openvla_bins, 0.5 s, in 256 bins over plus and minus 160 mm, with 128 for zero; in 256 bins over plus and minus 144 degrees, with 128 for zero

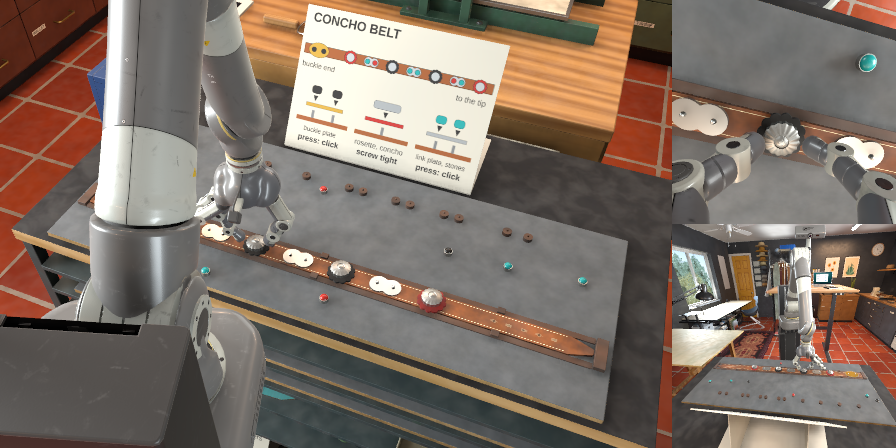R -151 18 1233, 0 69 73, -98 -14 12, 34, tips 0 -30 176, 30 124 157, 0 28 178, -30 122 159. Base. Camera 958, 1 -69 -73

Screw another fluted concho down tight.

128 131 128 128 91 89 58 128 128 128 128 128 128 128 128 128 128 128 128 128 128 128
